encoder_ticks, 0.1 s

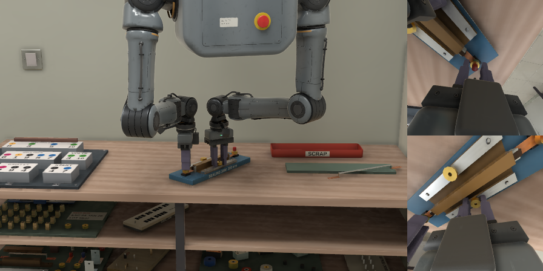R joints -5 4 -32 93 -13 -87 34, 332 -47 42, 0 0 -100, 20 -98 0, 26. L joints -15 8 -26 106 -23 -89 -55, 279 86 59, 0 0 -100, -96 28 0, 28. Torso joints 636. Base. Camera -1661 488 713, 94 -23 -27, -24 -97 -1
1995,2089,1684,3110,1897,1053,2433,26,1879,2136,1747,3251,1781,1034,1422,28,636,0,0,2048

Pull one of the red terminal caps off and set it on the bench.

1999,2091,1680,3091,1900,1069,2435,26,1878,2136,1749,3253,1781,1033,1420,28,635,0,0,2048
